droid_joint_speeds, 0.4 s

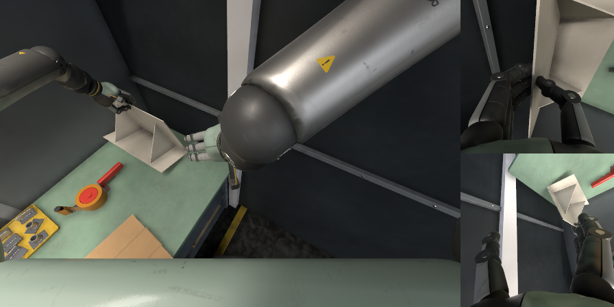R joints 130 7 -104 140 -69 -19 116, 425 35 447, 61 25 -75, -32 95 5, 126, tips 0 -75 145, 23 74 147, 0 74 147, -23 74 147. L joints 91 48 -108 53 -47 21 74, 747 442 288, 43 -25 -87, -75 44 -50, 0, tips 0 5 142, 23 -9 146, 0 -9 146, -23 -9 146. Torso joints 905. Base. Head 0 55. Camera 129 3 820, 57 0 -82, 0 -100 0

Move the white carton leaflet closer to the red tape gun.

[-0.01, 0.01, -0.01, -0.01, 0.01, 0.00, -0.02, 0.00, 0.000, 0.000, 0.000, 0.000, 0.000, 0.000, 0.000, 0.000, 0.000, 0.000, 0.000, 0.000, -0.10, 0.42, 0.07, 0.46, 0.07, -0.15, -0.06, 1.00, 0.000, 0.000, 0.000, 0.000, 0.000, 0.000, 0.000, 0.000, 0.000, 0.000, 0.000, 0.000, 0.000, 0.000, 0.000, 0.000, 0.00, 0.00]
